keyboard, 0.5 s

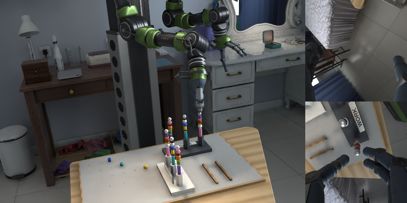R 135 474 1118, 0 100 -1, 6 1 100, 24, tips 0 -21 145, 12 20 146, -12 20 147. L 358 424 1516, 38 76 -53, -40 65 64, 126, tips 0 75 145, 12 -74 147, -12 -74 147. Base. Camera 670, -3 37 93, 100 9 0

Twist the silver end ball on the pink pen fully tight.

R> d1 f18 s1
